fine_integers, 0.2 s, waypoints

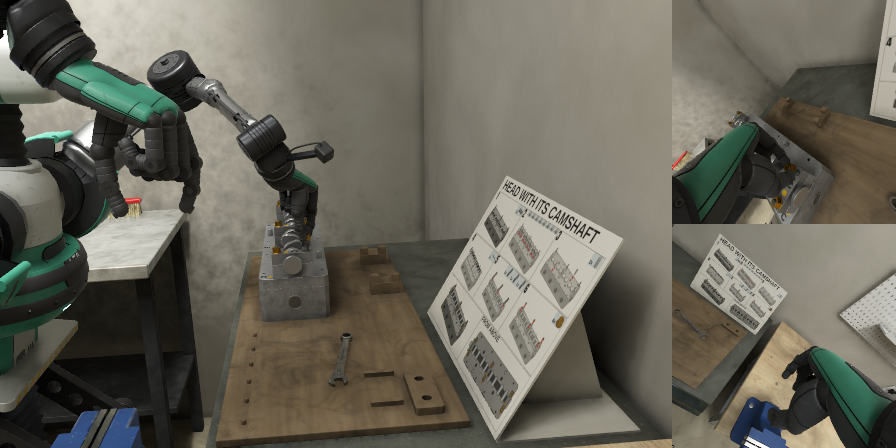R 348 -347 1215, 0 0 -100, 100 1 0, 30, tips 15 16 125, 15 78 126, 6 44 74, -10 40 66, -22 39 59. L 491 178 1030, 2 5 -100, -42 -91 -6, 1, tips 15 -35 125, 16 -58 125, 7 -45 63, -10 -42 56, -22 -41 51. Base. Camera 492 -945 1341, 5 97 -26, 100 -6 -5
34776,-34671,121527,22110,22287,-30,3024,1469,1553,12455,1500,7783,12570,620,4371,7387,-977,4016,6584,-2153,3925,5950,49104,17780,103039,-30150,6626,-209,128,1467,-3525,12452,1580,-5789,12538,668,-4518,6307,-1042,-4233,5607,-2179,-4139,5117,0,0,0

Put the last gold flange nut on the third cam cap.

34766,-34664,121527,22111,22286,-34,3038,1473,1559,12456,1501,7782,12568,613,4396,7412,-978,4018,6596,-2137,3925,5953,49058,17696,102689,-30150,6636,-201,0,1596,-4890,12035,1780,-4505,12129,663,-4521,6301,-1064,-4259,5568,-2120,-4092,5160,15,3,-1
